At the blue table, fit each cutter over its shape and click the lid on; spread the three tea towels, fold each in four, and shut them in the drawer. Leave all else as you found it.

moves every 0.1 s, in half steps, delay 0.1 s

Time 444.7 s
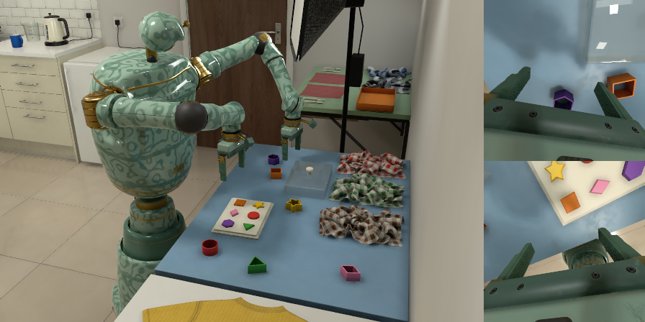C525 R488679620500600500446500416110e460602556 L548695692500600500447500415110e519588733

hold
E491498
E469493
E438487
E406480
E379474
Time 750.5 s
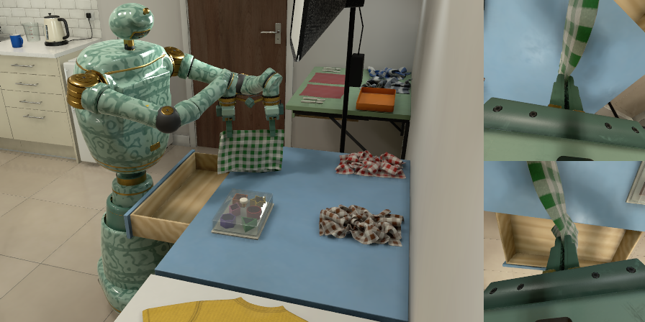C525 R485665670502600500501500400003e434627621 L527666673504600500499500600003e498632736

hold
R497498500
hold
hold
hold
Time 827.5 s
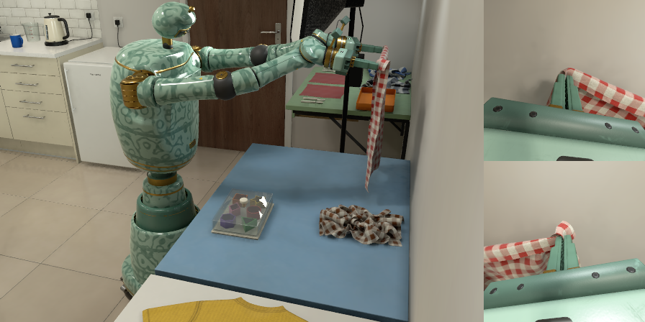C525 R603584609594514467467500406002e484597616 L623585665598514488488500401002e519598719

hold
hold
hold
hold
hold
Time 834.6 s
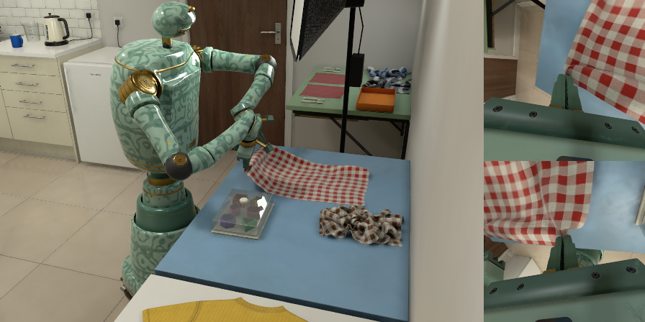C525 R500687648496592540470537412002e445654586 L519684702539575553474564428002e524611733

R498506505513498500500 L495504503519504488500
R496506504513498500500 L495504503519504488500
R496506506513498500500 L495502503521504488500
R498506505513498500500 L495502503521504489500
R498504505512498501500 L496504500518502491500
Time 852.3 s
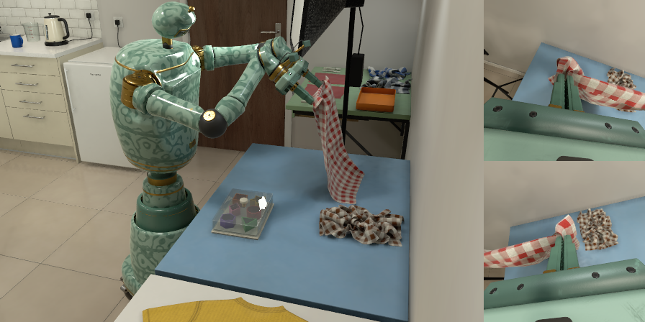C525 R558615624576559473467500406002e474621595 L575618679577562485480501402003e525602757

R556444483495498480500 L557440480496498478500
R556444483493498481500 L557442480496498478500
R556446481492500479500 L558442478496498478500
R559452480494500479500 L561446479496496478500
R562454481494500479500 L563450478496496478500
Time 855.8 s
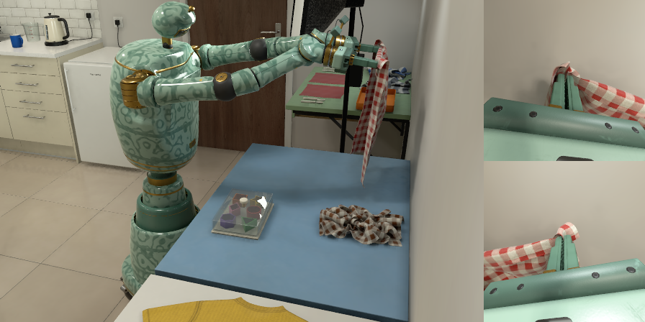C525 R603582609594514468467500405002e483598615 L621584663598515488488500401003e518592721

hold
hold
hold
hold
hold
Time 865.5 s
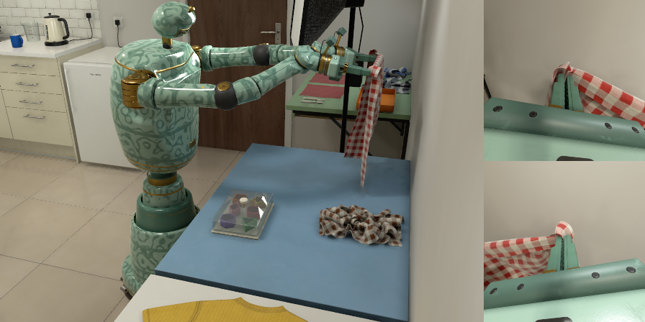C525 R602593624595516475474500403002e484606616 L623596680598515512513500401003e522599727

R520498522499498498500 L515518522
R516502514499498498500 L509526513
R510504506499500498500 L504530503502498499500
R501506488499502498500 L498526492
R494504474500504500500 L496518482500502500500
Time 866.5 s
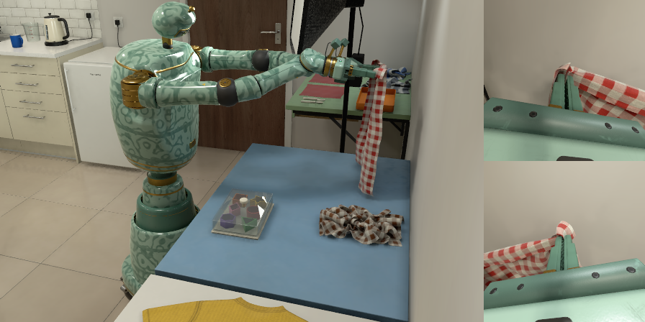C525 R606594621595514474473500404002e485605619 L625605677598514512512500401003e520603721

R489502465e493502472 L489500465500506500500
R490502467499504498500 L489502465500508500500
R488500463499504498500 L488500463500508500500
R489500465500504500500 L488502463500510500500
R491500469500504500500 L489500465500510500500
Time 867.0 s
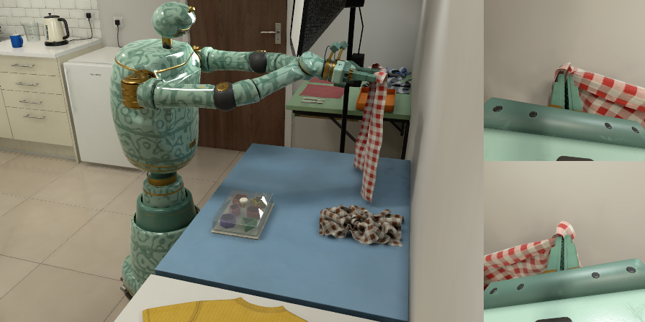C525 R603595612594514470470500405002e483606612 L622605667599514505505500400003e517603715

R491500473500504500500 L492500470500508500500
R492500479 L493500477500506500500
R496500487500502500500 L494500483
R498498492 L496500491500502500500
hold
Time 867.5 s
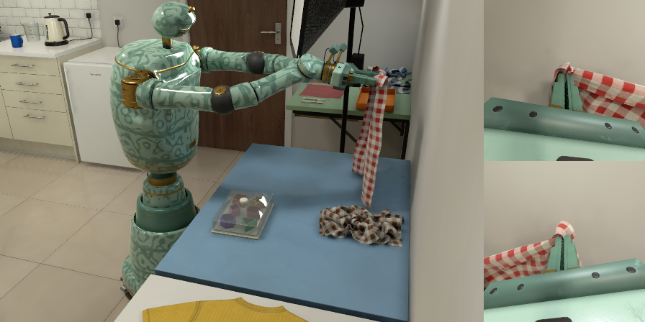C525 R602595605594514467467500406002e482607609 L621606659599514499499500400003e515603711

R498498501
hold
hold
hold
hold
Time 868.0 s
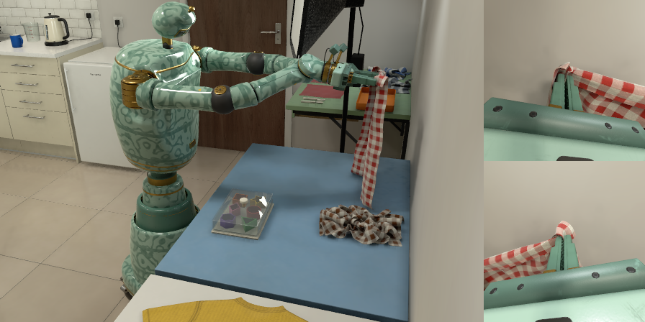C525 R602595604593514467467500406002e482607609 L620606659599514499499500400003e515603711

hold
hold
hold
hold
hold
hold
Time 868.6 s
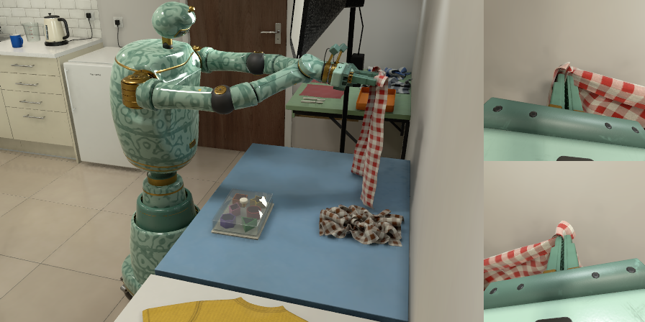C525 R602595604593514467467500406002e482607609 L620606659599514499499500400003e515603711

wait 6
R494500501 L496498502500502500500
R488502504 L490498503e516496528
R483506506501500502500 L484498508498502501500
R475508508 L477498512499502503500
R470510511501500502500 L471498514499504503500
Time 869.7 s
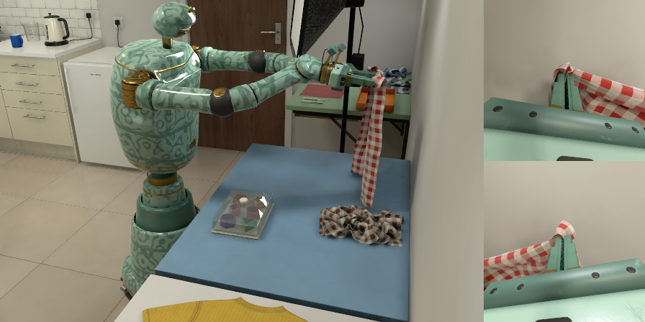C525 R600596605593515467467500406002e481609606 L619606660599514497497500400003e518603716

R468514512501500502500 L468498516499504503500
R466514512500500504500e486516476 L466498517500504504500
R466512512500500504500 L466498517
R465510515503500505500 L466500517501502506500
R465512515504500507500 L466502517502502508500
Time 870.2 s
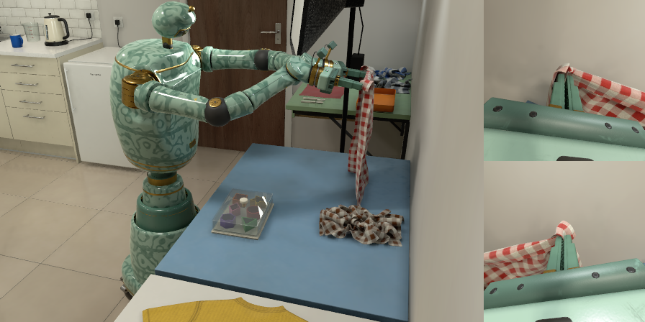C525 R591600608593517468467500406002e477615600 L610606664598517494494500400003e523604731

R465512515502500508500 L468502516501502506500
R467512514501500506500 L468502516499502507500e506500530
R470508512501500506500 L471502514501502506500
R478506509 L479500511500502504500
R485502505502500504500 L486500507500502504500
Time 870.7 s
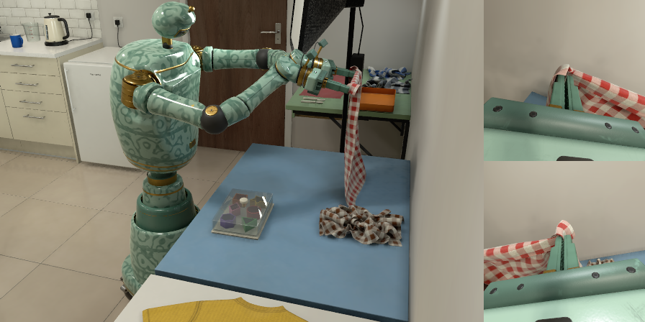C525 R582603612592524468467500405002e474619596 L601607668597524492492500400003e525605739

R491500504 L491500504
R495500503
hold
hold
hold
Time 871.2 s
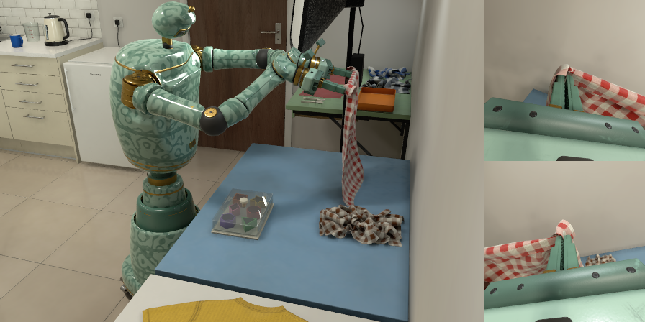C525 R580604613591526469467500405002e474620596 L600607669596526491491500400003e525606741

hold
hold
hold
hold
hold
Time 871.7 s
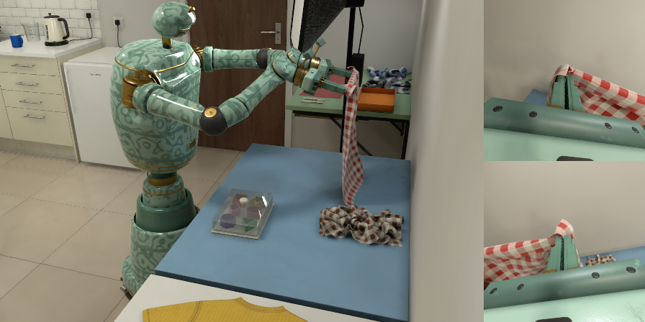C525 R580604613591526469468500405002e474620596 L600607669596526491491500400003e525606741

hold
hold
hold
hold
hold
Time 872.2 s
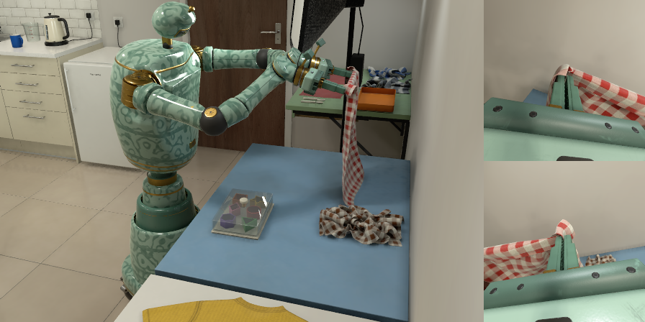C525 R580604613591526469468500405002e474620596 L600607669596526491491500400003e525606741

R496498502501500502500 L496498502499500503500
R495498503500500504500 L494498501498500505500
R490500503502500508500 L489498505498500510500
R487500504503500510500 L485500505498500514500
R485500505504502513500e503486501 L483500506498502519500
R483500506505502515500 L481502507497502521500
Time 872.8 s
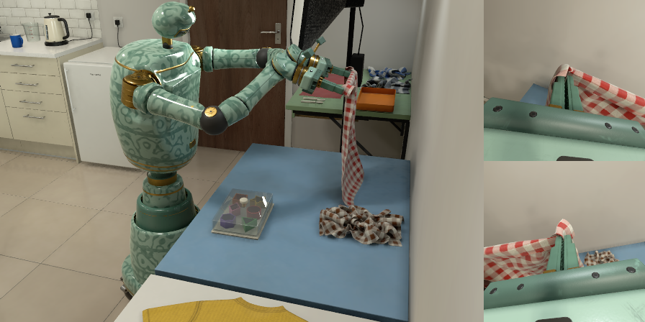C525 R578604614590531469468500405002e474619596 L598607669594533491491498400003e525605742

R483502506505500515500 L480500510498500523500
R482502504505500515500 L479500508498500523500
R480502505504500518500 L479500506498500523500
R481502507504500518500 L479502508498500523500
R481502507505500515500 L481502507497500521500
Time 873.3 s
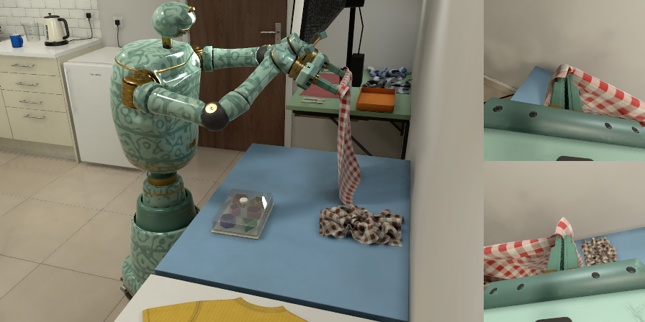C525 R574605615585544471467500406002e475616597 L593608671586550489491494401003e525603742

R481502507505500515500 L481502507499500521500e499484498
R481502507505500515500 L480502505504496521500e496480493
R481502507505500515500 L481502507507492519500
R480504505505500515500 L483504506511490517500
R481504507507500514500 L483504506512490516500
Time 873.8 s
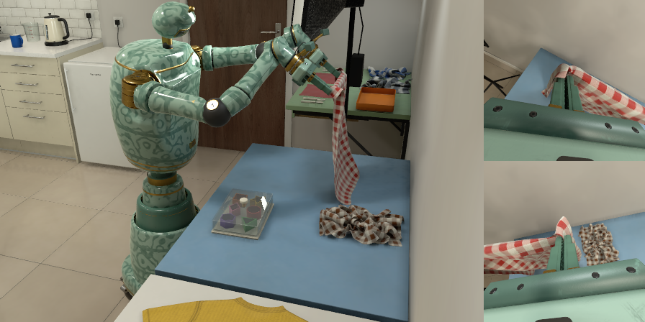C525 R569606618577559474468500405002e477614599 L587609673573567492495494400003e525599740

R481506507509500513500 L482506504511490517500
R481506507508500516500 L483504506511488517500
R481506507508500516500 L482504504511488517500
R480506505507500514500 L480504505511490517500
R480506505509500513500 L481504507512490516500
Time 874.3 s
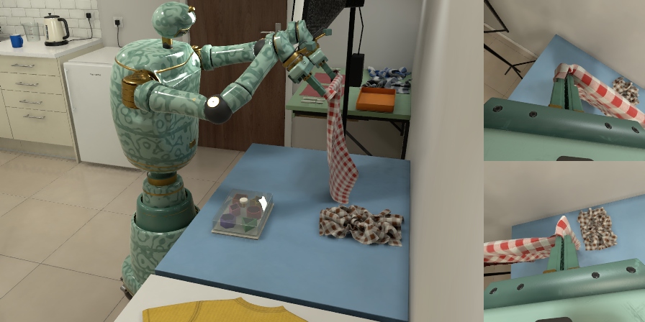C525 R564608619567571479468503405002e478612600 L583611674562579506505504400003e522594732

R481506507509500513500 L483502506512490516500
R483506506506500513500 L484502504510492515500
R487504504505500511500 L487502504508492512500
R491500504504500507500 L491502504505494506500
R495500503502500504500 L495500503502498504500
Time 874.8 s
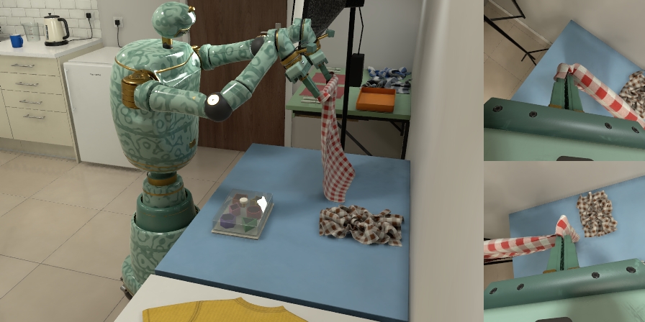C525 R560610621558580485467506406002e478610600 L579612675549585519511515402003e519590724

L498498501
hold
hold
hold
hold
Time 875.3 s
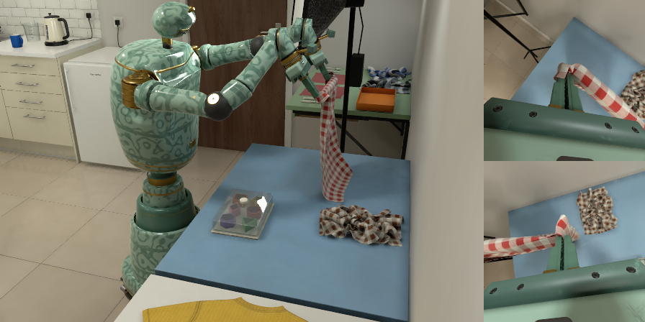C525 R559610621557581486467507406002e478609600 L578612675547586520512516402003e519590723

hold
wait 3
B500499501
R497498499 L499498498 B499497503
R496498497500502500500 L502498495502502499500 B499495506
R497498495500504500500 L504498494502504499500 B498492508
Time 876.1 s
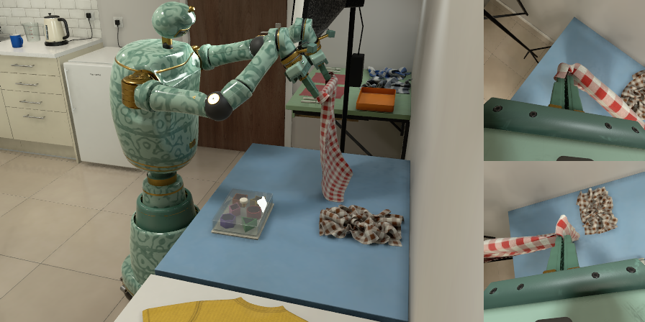C525 R560610621557581486468507406002e478609600 L578612676547586520512516402003e518590723

R497498495500506500500 L507498492500504500500 B498490511
R497498493500506500500 L506498490500504500500 B497488513
R497498493500506500500 L507498490500506500500 B497487514
R497500493500506500500 L508498490500506500500 B497486515
R497498493499506498500 L508498488500506500500 B497486515
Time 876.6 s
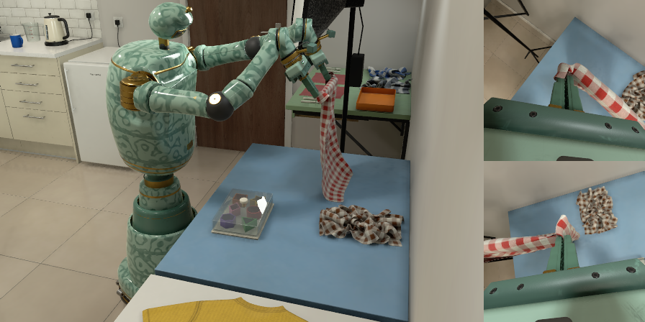C525 R559610621557581486467507406002e479609598 L578612676547586521512517402003e513590719

R499498492500506500500 L508500488500506500500 B497486514
R498498494500506500500 L507498491499506498500 B497487513
R497500497 L508498493 B497489512
R497500497500504500500 L507498495500504500500 B498491510
L503498497 B499493508
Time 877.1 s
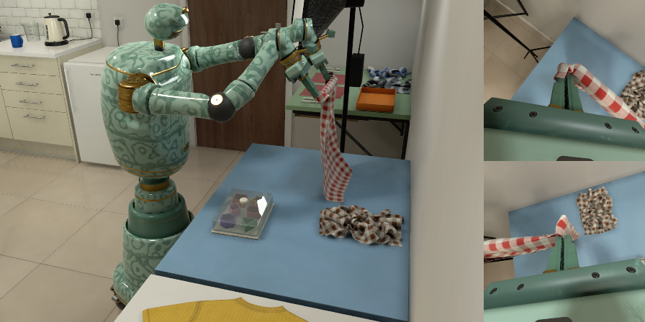C525 R559610621557581486467507406002e480609595 L578612675547586520513516402003e506589714

R499498498 L501500497 B499496505
hold
hold
hold
hold
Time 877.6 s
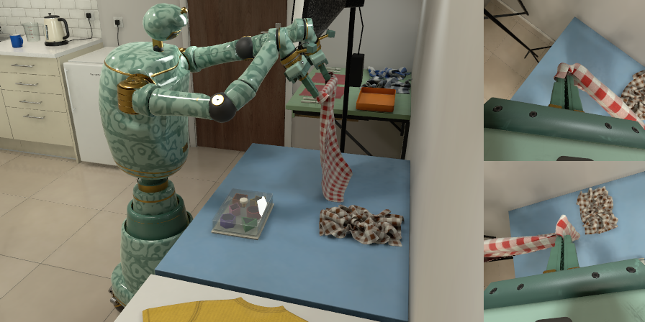C525 R559610621557581486468507406002e481608594 L578612676547586520513516402003e504588713

hold
L498498501
hold
hold
hold
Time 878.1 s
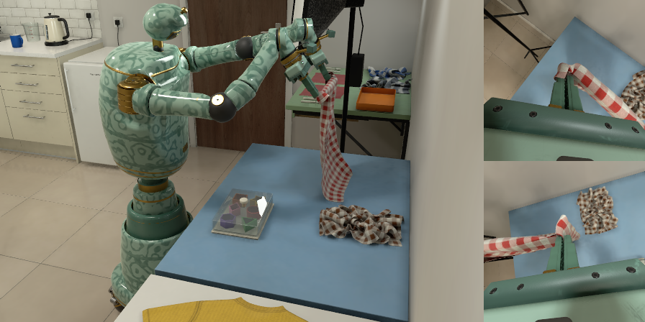C525 R559610621557581486468507406002e481608594 L578612675547586520513516402003e504588713

hold
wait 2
R501496502499500498500 L501496502499500498500
R503494501 L505494502501502496500
R508492504500502494500 L510492505499504492500
R512488504501502491500 L515488505498506490500
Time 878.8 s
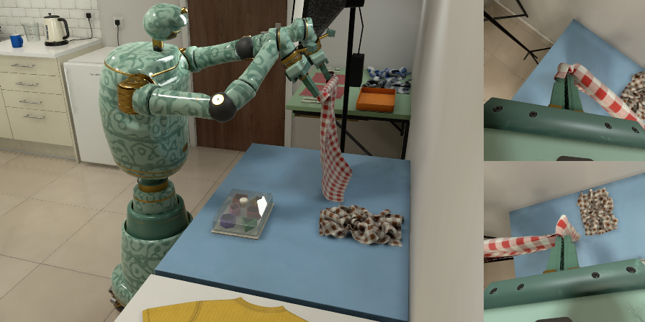C525 R560609621558580486467507406002e481608594 L579611676549585520512516402003e505588713

R517486505500500489500 L517486507498508488500
R517484507500502487500 L522482507499508485500
R517484507500502487500 L522482507498508484500
R519484506500502487500 L522480509496508484500
R519484506500502487500 L522480509496508484500
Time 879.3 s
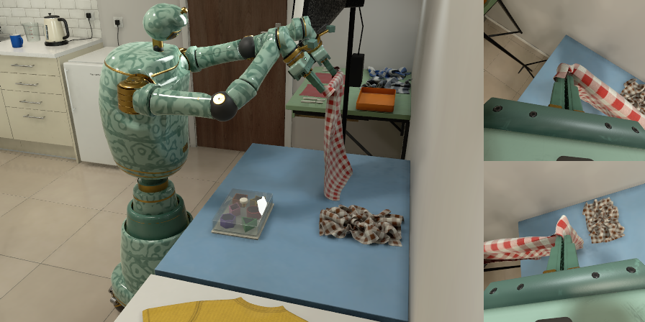C525 R565606623566574485467511406002e482608596 L585607677561578514507513401003e507589720

R517482507502502487500 L522480507496508484500
R517482507502502487500 L524482506498508484500
R519484506500502487500 L524482506498508484500
R519484506500502487500 L522482509496508484500
R517482507500500487500 L522482509496508484500
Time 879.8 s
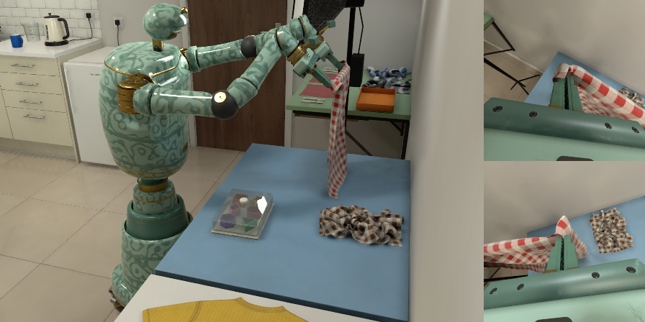C525 R571602624574565484467515407002e482608598 L591602679572569507500509400003e509591727

R517482507500502487500 L522482509498508484500
R517484505502502487500 L522484507499508485500
R517484505502502487500 L522486507502508487500
R519486506500502487500 L520488510506506487500
R520486508500502487500 L521490512510506488500
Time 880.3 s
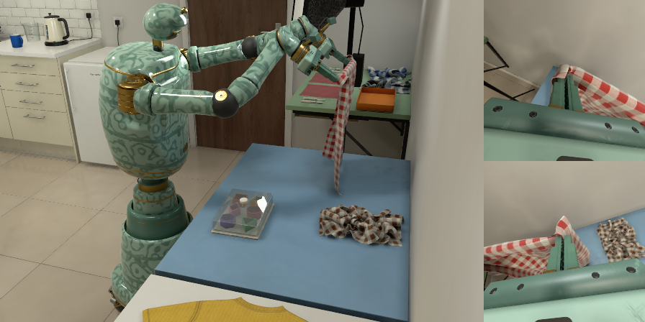C525 R576598626581556483468519407002e483607600 L598599681581559501494509401003e510592732

R520488508502502489500 L522492513514506491500
R522490507504502488500 L521494512514504491500
R524490506504504488500 L520494510516504490500
R524492508505504490500 L523494511516504490500
R525492510507504489500 L523492511513504489500
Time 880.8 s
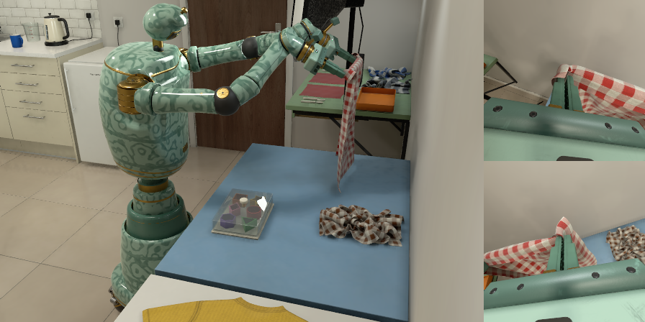C525 R583595629586548483468525408002e484606603 L604597684586551503490523403003e510592732

R525494510506504487500 L521494512513504489500
R526494512504504488500 L521496512516506490500
R526494512505504490500 L523494511516506490500
R526492512507504489500 L520494510514504491500
R525492510506502487500 L520494510514504491500
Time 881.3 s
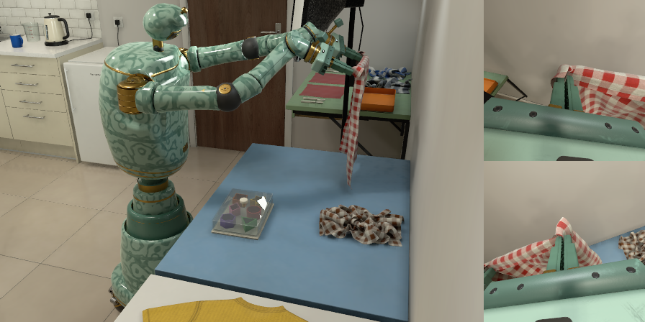C525 R590594632590540482468532411002e485605608 L611596687591542505488536408003e510593732

R525494510506502487500 L520494510514506491500
R526494512507504489500 L520494510514506491500
R524494513505504490500 L520494510514504491500
R519494510503502490500 L517494507512504491500
R515494507504502492500 L512494504510504492500
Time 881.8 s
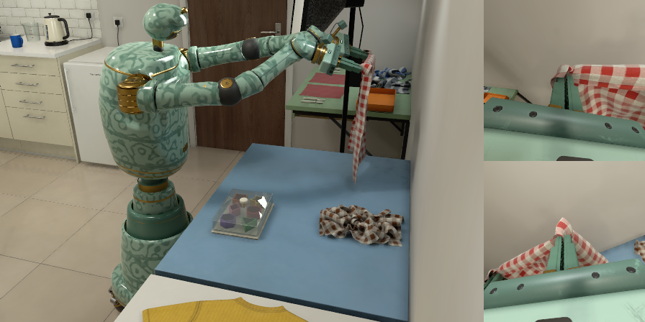C525 R598592635593531481469539413002e486603615 L617595689594534505487549414003e510593730

R510496505504502494500 L508496504
R506498504 L503498503503500497500
L500498500
hold
hold
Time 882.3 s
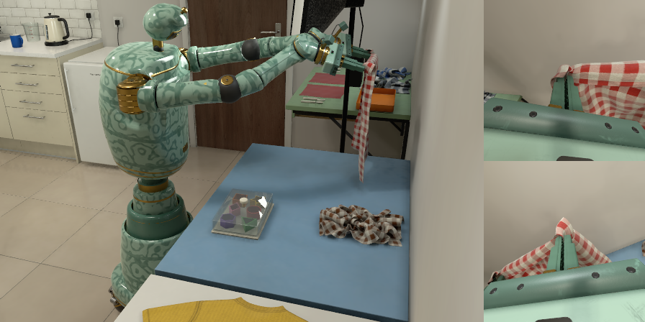C525 R600592636594528481470542414002e486601618 L619594690595530505488553416003e510593729

hold
hold
hold
hold
hold
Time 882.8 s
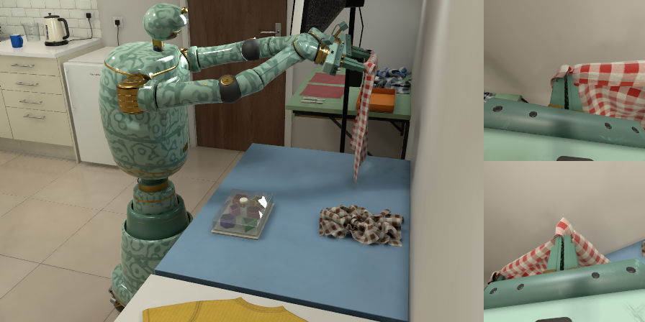C525 R600592636594529481470542414002e486601618 L619594690595530505488552416003e510593729

hold
hold
hold
hold
hold
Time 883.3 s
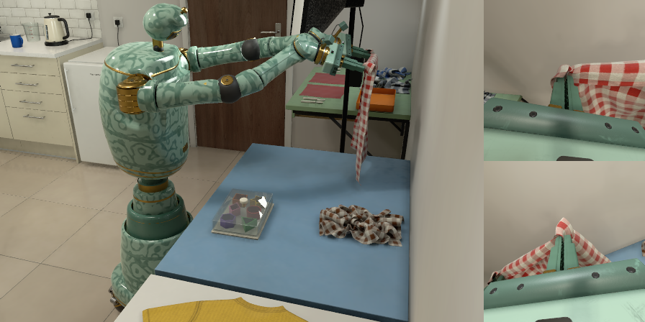C525 R600592636594529481470542414002e486601618 L619594690595530505488552416003e510593729

hold
hold
hold
hold
hold
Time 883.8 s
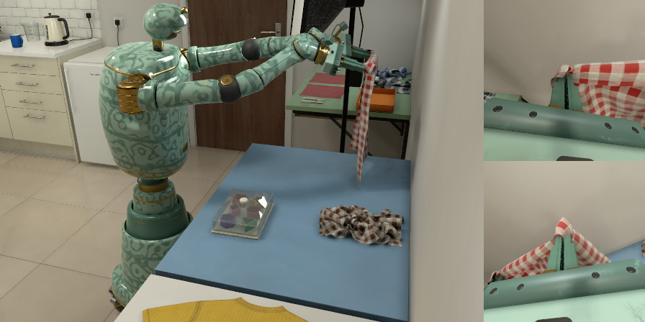C525 R600592636594529481470542414002e486601618 L619594690595530505488552416003e510593729

hold
hold
hold
hold
hold
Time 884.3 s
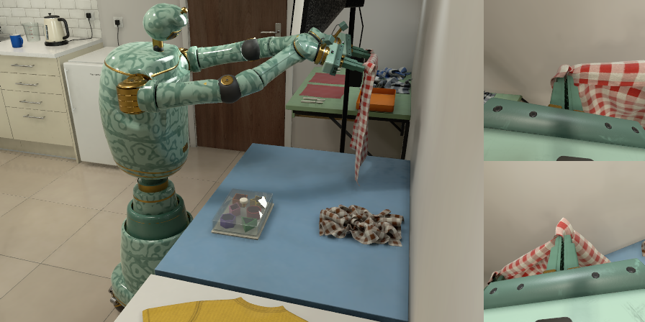C525 R600592636594529481470542414002e486601618 L619594690595530505488552416003e510593729

hold
hold
hold
hold
hold
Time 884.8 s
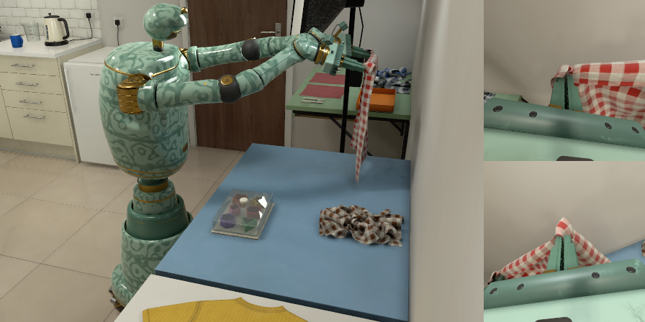C525 R600592636594529481470542414002e486601618 L619594690595530505488552416003e510593729

hold
hold
hold
hold
hold
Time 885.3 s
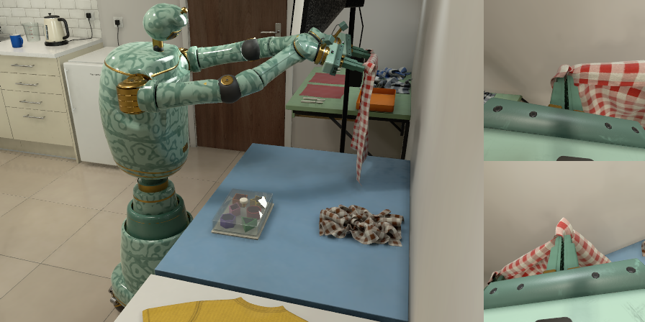C525 R600592636594529481470542414002e486601618 L619594690595530505488552416003e510593729

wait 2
R498502501 L498502501
R500508500501500497500 L500508500
R502520499 L503520501
R503530497 L502530499
R498532494 L498532494
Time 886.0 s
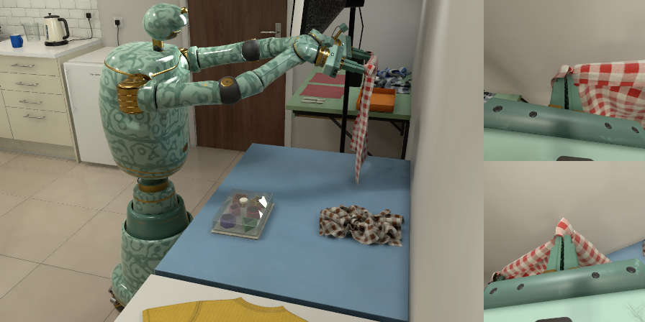C525 R600595635594528481470543415002e486603618 L619597690595530505488552416003e510594729

R490530489501498502500 L491530488501500502500
R479522482501498504500e495524457 L479524482e502506510
R469518479502498506500 L467518480501498502500
R460516484502496510500 L461516486499494504500
R457516492502494512500 L457516494498492507500
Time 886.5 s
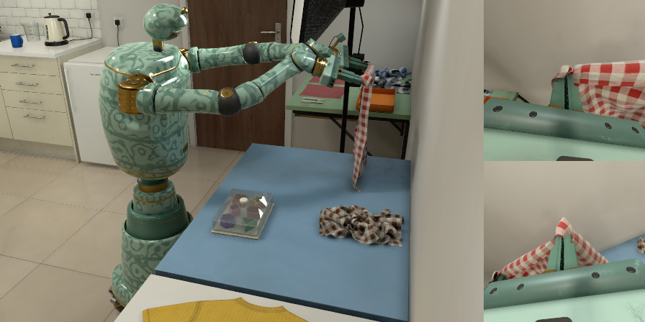C525 R597602632594530483470543414002e485610609 L616605686595531506488553416003e511598732

R454516497503492514500 L455516499496490508500
R454518502504492516500 L454516502496490508500
R454518502504494516500 L455518504496490508500
R456520503504494516500 L457520505497490510500
R458524507504494516500 L458524507497488510500
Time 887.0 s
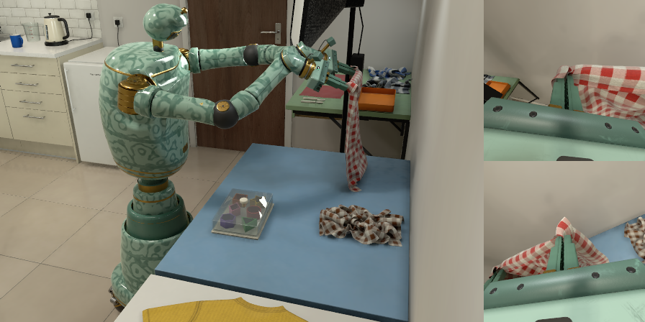C525 R585607631590542489471541414002e482617600 L604610686592538513492549413003e512601737

R458524507505494513500e491512480 L458526509498488507500e501508508
R458526509505494513500 L459526510498488507500
R458526509503494514500 L459526510497488510500
R459528510503494514500 L461528510497488510500
R459528510503494514500 L461528510499488509500
